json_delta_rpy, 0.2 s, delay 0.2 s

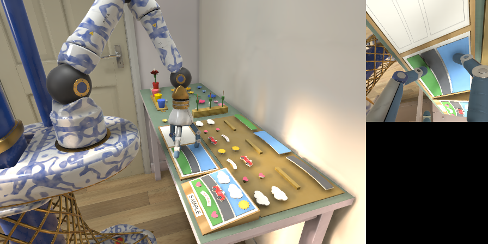R 373 14 25, -8 -17 -98, 60 -80 9, 106, tips 0 -8 147, 55 31 147, -97 56 127. Base. Camera 191 -660 470, 25 86 -44, 96 -29 -3

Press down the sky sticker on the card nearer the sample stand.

{"arm": {"position": {"x": -0.3, "y": -40.3, "z": 4.0}}}
